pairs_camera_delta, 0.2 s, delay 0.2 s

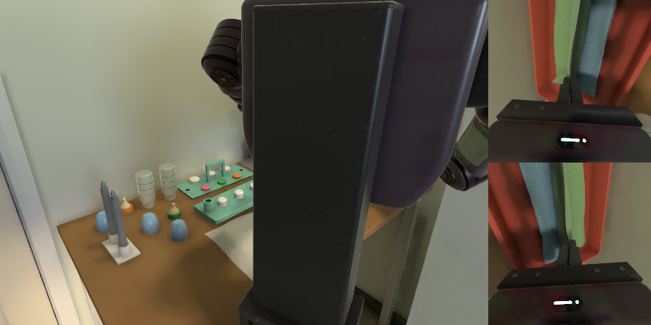R 518 20 1141, 42 61 68, 62 -73 27, 2. L 414 -28 1246, 42 61 67, -62 73 -28, 2. Base. Camera 556, -1 -91 -41

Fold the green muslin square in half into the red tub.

R: position x=-13 y=+26 z=-5 rotation rx=-3.7 ry=-3.0 rz=+3.1 grip=-2 | L: position x=-15 y=+26 z=-8 rotation rx=-3.3 ry=-3.0 rz=+3.2 grip=-2 | base forward=+0 left=+0 turn_left=+0.0
